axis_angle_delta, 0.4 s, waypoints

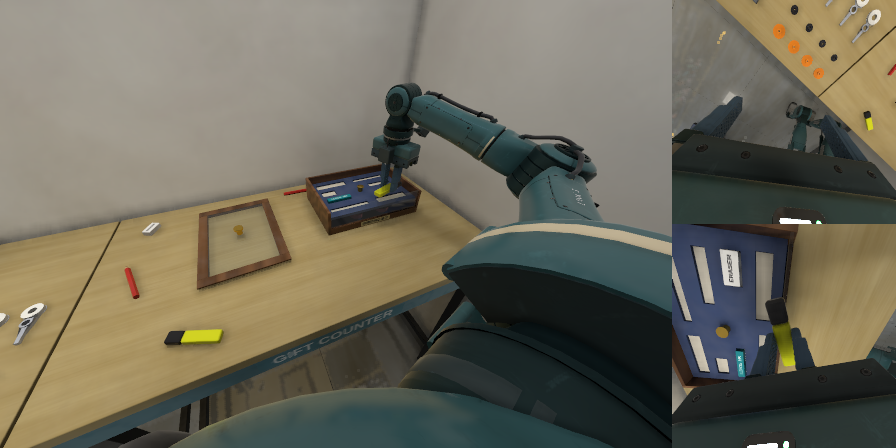R 435 -506 127, 0 0 -100, -100 -7 0, 22. L 424 445 287, 0 0 -100, 22 -98 0, 110. Base. Head -38 39. Camera 96 -53 436, 61 -48 -64, -62 -78 0

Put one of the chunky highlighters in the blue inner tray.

right position: 2.3 -5.4 -3.7; rotation: -0.01 -0.01 -1.00 19.8; gripper: 1.4
left position: 0.0 0.0 0.0; rotation: 0.48 0.56 -0.68 0.1
base: 0.0 0.0 0.0
head: -0.1 0.0
